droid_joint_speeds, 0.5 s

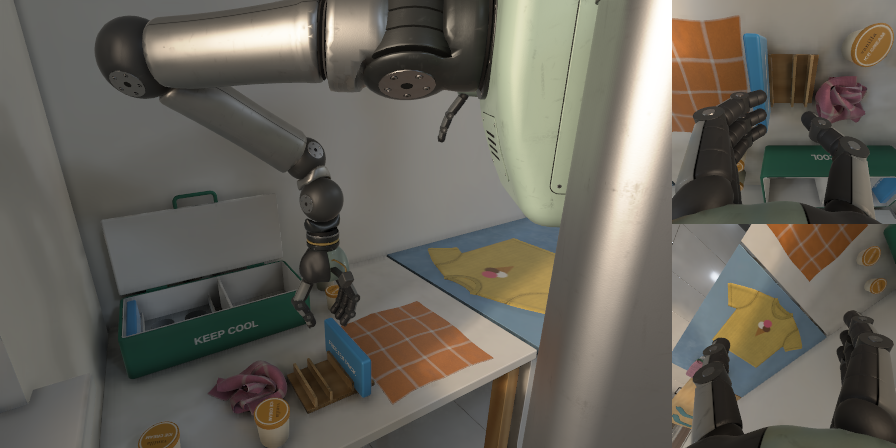R joints 132 -15 -131 72 -49 53 93, 551 103 460, 0 0 -100, 0 100 0, 126, tips 0 -75 145, 23 74 147, 0 74 147, -23 74 147. L joints 62 97 -109 140 -55 -31 69, 191 390 159, -1 1 -100, -60 80 2, 40, tips 0 30 145, 23 -28 147, 0 -28 147, -23 -28 147. Torso joints 887. Base. Camera -415 216 573, 92 22 -34, 22 -97 -3

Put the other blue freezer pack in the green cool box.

[0.00, 0.00, 0.01, 0.01, 0.00, 0.00, 0.00, 0.00, 0.000, 0.000, 0.000, 0.000, 0.000, 0.000, 0.000, 0.000, 0.000, 0.000, 0.000, 0.000, -0.07, -0.36, 0.01, 0.14, -0.15, -0.24, 0.48, 0.68, 0.000, 0.000, 0.000, 0.000, 0.000, 0.000, 0.000, 0.000, 0.000, 0.000, 0.000, 0.000, 0.000, 0.000, 0.000, 0.000]
